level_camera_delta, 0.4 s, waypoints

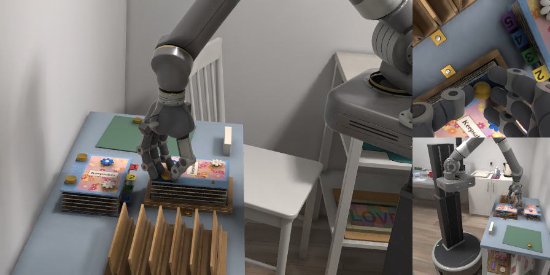R -32 772 1360, 0 100 0, -79 0 62, 19, tips 0 -21 176, 30 17 177, 0 22 179, -30 15 177. Base. Camera 866, 3 45 89, 100 -7 0

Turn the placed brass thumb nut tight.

R498500499501607500485t500506498i500500500m500495499r500501500 B500500501
